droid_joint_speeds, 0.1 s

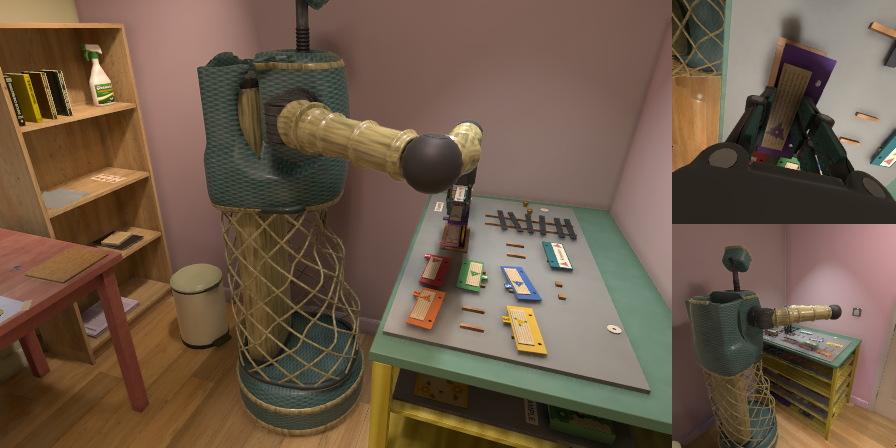R joints 91 43 83 126 -93 -85 -2, 570 -83 116, 0 0 -100, 100 -10 0, 31. Torso joints 705. Base. Camera 470 -1342 632, -20 88 -43, 97 23 0

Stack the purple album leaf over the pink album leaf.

[-0.03, -0.02, -0.04, -0.01, -0.05, 0.04, 0.02, 0.81, -0.001, 0.000, 0.000, 0.00]
